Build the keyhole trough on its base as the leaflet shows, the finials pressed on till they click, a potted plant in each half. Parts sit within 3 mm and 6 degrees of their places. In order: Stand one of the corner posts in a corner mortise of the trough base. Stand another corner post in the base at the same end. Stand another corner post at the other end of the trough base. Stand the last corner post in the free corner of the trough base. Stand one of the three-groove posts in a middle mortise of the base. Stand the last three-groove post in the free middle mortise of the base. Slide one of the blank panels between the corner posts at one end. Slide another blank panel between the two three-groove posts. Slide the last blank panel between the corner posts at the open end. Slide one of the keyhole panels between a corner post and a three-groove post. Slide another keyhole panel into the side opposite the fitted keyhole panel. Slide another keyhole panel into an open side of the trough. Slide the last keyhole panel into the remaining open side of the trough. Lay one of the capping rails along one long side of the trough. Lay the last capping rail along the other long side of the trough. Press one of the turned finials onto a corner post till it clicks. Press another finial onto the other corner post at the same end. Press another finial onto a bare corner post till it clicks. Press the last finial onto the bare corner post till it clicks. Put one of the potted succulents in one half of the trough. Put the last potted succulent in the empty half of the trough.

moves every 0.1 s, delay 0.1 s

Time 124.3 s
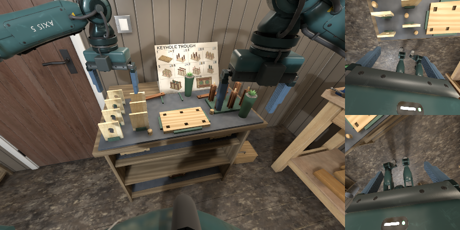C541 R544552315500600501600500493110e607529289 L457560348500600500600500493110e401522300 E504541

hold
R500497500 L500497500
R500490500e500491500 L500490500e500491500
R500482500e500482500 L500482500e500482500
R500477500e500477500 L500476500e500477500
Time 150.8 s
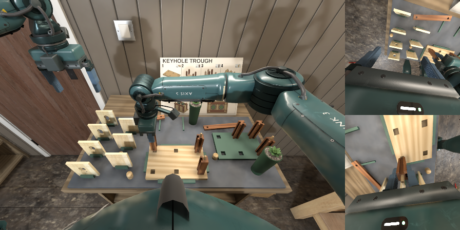C546 R481607327500600501500501400023e555544311 L428564341500600500600500500110e384525282 E500545

hold
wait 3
R501501500
R501503500499501500500
R500505500
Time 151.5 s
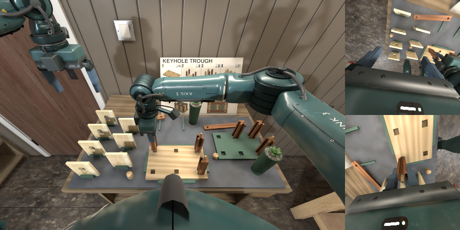C546 R482607327500600501500501400023e555544312 L428564341500600500600500500110e384525282 E500545

R500506500
R500507500
R500508500
R500507500
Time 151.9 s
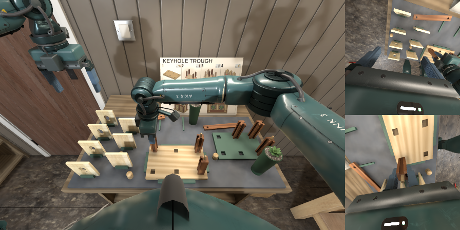C546 R482610327500600500499500400023e555546311 L428564341500600500600500500110e384525282 E500545

R500506500
R500504500
R500502500
hold
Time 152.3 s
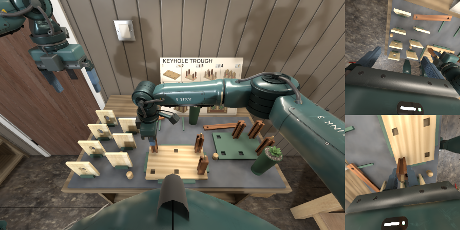C546 R482613327500600500499500400023e554547311 L428564341500600500600500500110e384525282 E500545

hold
R500500500500500500518
hold
hold
hold
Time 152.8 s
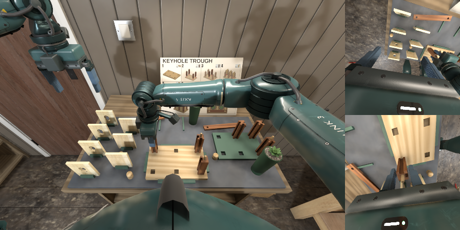C546 R482613327500600500499500400039e554547311 L428564341500600500600500500110e384525282 E500545

hold
hold
R503485500500504500500
R508470500500508500500
R521465500500512500500
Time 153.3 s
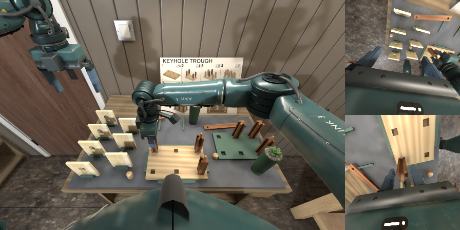C546 R482610327500600500497500400041e555546311 L428564341500600500600500500110e384525282 E500545

R534469499500515500500
R545479499500518500500
R551490499500519500500
R553496498500520500500
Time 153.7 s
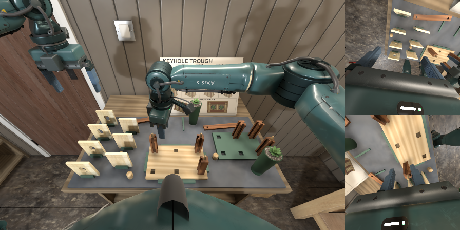C546 R495598327499600500476500403041e569539311 L428564341501600500600499500110e384525282 E500545

R552498498499521500500
R553499499499522499500
R554498499500523499500e546496478
R554498498500523500500e545494474
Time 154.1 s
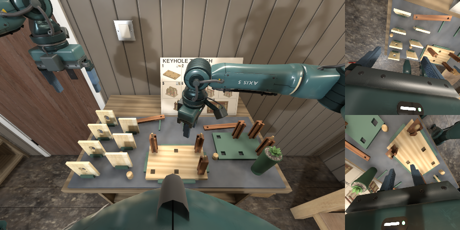C546 R518596326499600500447500415041e591538305 L428564341501600500600499500110e384525282 E500545

R553498498500523500500
R553498498499523499500
R552497499500522499500
R553498499500522499500
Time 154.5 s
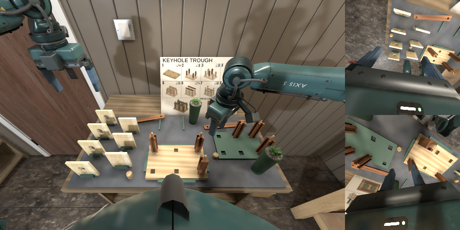C546 R541595326499600501421500438041e609536292 L428563341501600500600499500110e384525282 E500545

R553498499500522500500
R553498499500521500500
R553498499500520499500
R552498499499518499500e519497467
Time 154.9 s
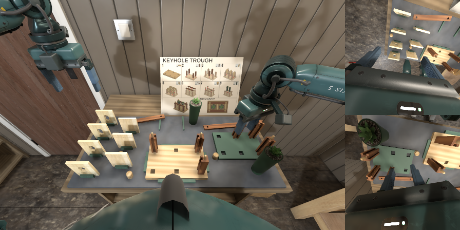C546 R565594325499600501405500467041e623537277 L428563341501600500600499500110e384525282 E500545

R551498499499517500500
R544501499500514500500
R536506498500511499500
R521512499500507499500
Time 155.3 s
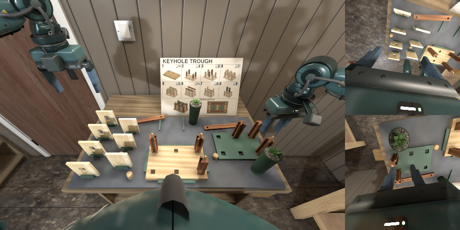C546 R586594325499600501400499492041e630537263 L428564341500600500600500500110e383525282 E500545

R509515500500504499500
R502511500
R500504500
hold
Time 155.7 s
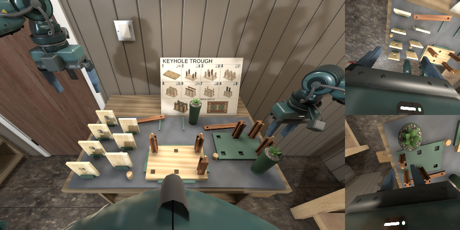C546 R592599324500600500400500500041e631539260 L428564341500600500600500500110e384525282 E500545

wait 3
R500500500
hold
hold
R500511500500501501500
R500521500
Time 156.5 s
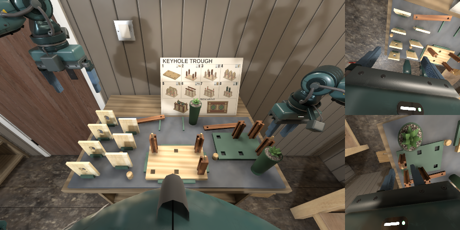C546 R592600325500600501400500499041e631539261 L428564341500600500600500500110e384525282 E500545

R500527500
R500526501
R499522500
R500515500
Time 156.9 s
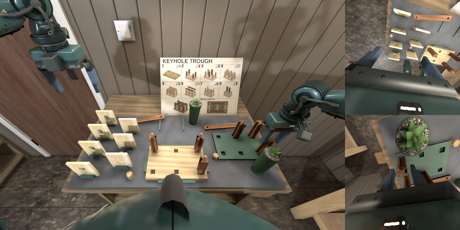C546 R591611325500600500400500500041e631541261 L428564341500600500600500500110e384525282 E500545

R500508500
R500504500
hold
hold
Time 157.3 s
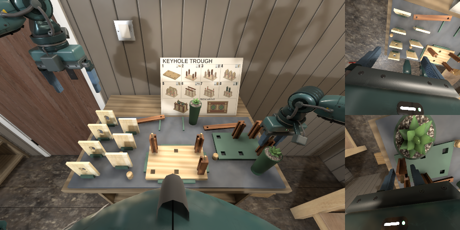C546 R591614325500600501400500500041e630542262 L428564341500600500600500500110e384525282 E500545

R500499500500500500460
R500499500500500500460
R500500500500500500460
R500500500
hold
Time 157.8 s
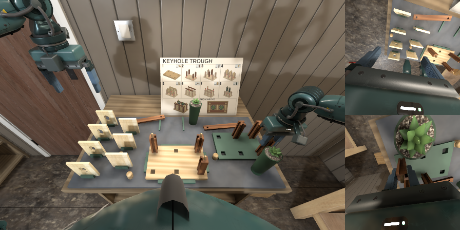C546 R591614325500600501400500500024e630542262 L428564341500600500600500500110e384525282 E500545

hold
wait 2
R500488500
R499475500500497500500
R495462499501489500500
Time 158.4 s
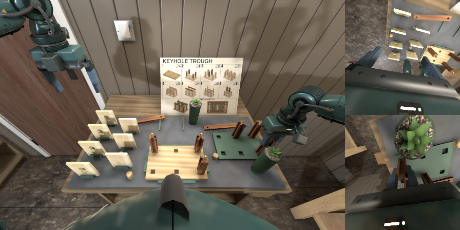C546 R591612325500600500400500500023e630542262 L428564341500600500600500500110e383525282 E500545

R488456498500480500500
R475458496499473500500e497487509 Le500501500
R463465494500468500500
R456477492500467500500
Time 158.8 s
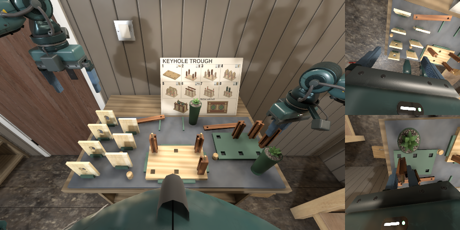C545 R586595324499600501404500473023e630538262 L428564341500600500600500500110e383525282 E500545

R453486491500466500500
R453491491499466500500
R455493492500467500500
R456494492500466500500
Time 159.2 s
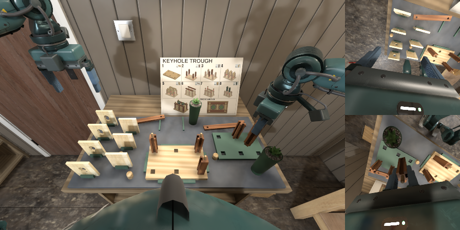C546 R566587320500600501429501430023e625535273 L428564341500600500600500500110e384525282 E500545

R457494492500466500500e478492529
R458493493500467501500
R459493493500466501500
R459494493499466500500
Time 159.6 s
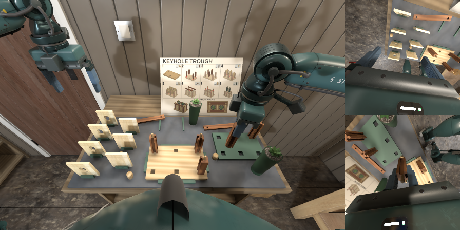C546 R548584317500600501472501404023e616532285 L428564341500600500600500500110e384526282 E500545

R459494493500467500500
R459494493500467500500
R459493492500466501500
R458493492500466501500e464492521
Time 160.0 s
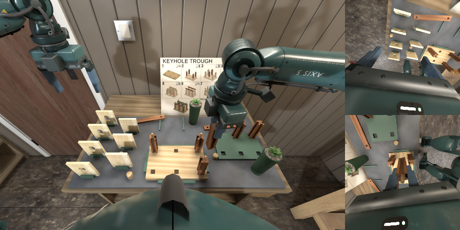C546 R530582313500600501522501403023e603531297 L428564341500600500600500500110e384526282 E500545

R458494493500467500500e461493520
R457494493500467500500e459495518
R455493492500466500500e458496516
R452493491500466501500
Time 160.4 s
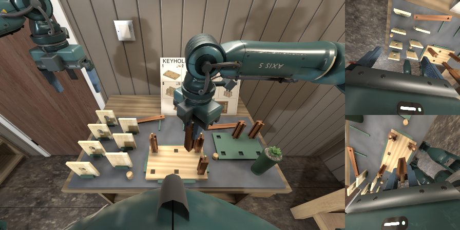C546 R512579310500600500567500426023e587528305 L428564341500600500600500500110e384525282 E500545

R451496491500466500500
R452507491500467500500
R457519493500470501500
R470535495500473501500
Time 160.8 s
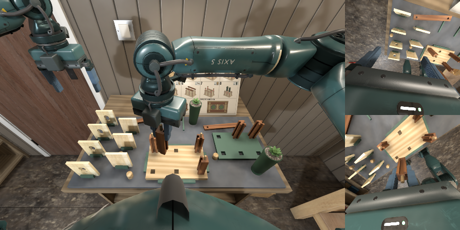C546 R491578306500600500595500468023e566528311 L428564341500600500600500500110e384525282 E500545

R484547497500478501500
R494550499500487500500
R499545500
R501535500501499500500
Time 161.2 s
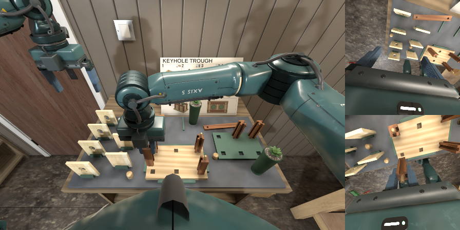C546 R482596304500600500600500499023e556538312 L428564341500600500600500500110e384525282 E500545

R501524500
R500512500
R500504500
hold
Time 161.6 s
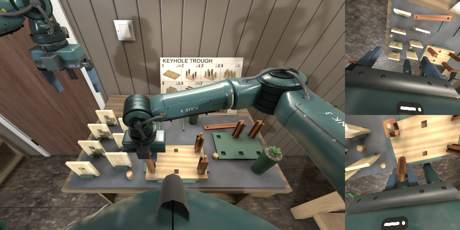C546 R482607305500600501600500500023e556544312 L428564341500600500600500500110e384525282 E500545

hold
hold
R500500500
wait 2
R500502500
R500504500
R500505500499500501500
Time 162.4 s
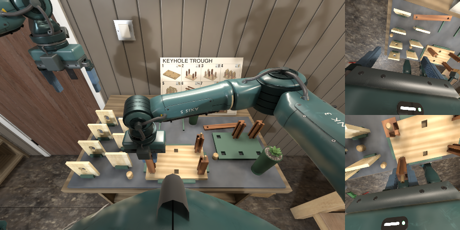C546 R482608305500600501600500500023e556544312 L428564341500600500600500500110e384525282 E500545

R500506500
R500507501
R500508501
R500510500
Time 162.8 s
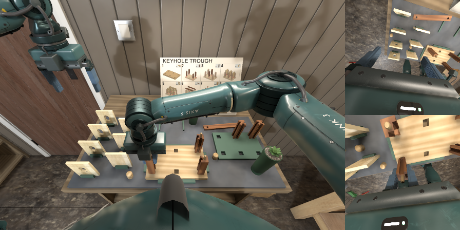C545 R482610305499600500600501500023e556546312 L428563341500600500600500500110e383525282 E500545

R500508499
R500503500
R500501500
hold
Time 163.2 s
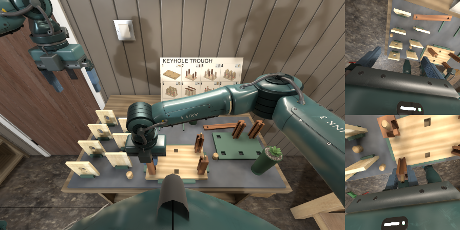C546 R482613305499600500600501500023e556547311 L428564341500600500600500500110e384525282 E500545

hold
R500501500500500500519
hold
hold
hold
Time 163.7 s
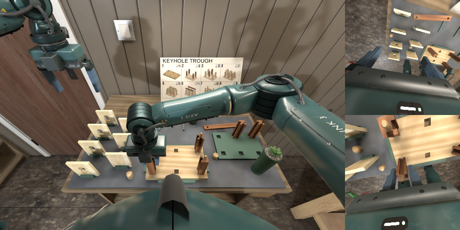C546 R482613305499600500600501500038e556547311 L428564341500600500600500500110e384525282 E500545

hold
hold
R500483500500502500500
R502465501500505500500
R511455505500510500500
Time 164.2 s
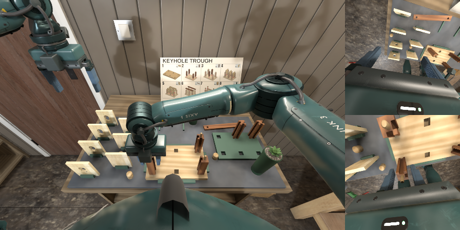C546 R482610305499600500600501499042e556546311 L428564341500600500600500500110e384525282 E500545

R522457509500515499500
R535469516500519500500
R545484520500521500500
R550496522500523500500
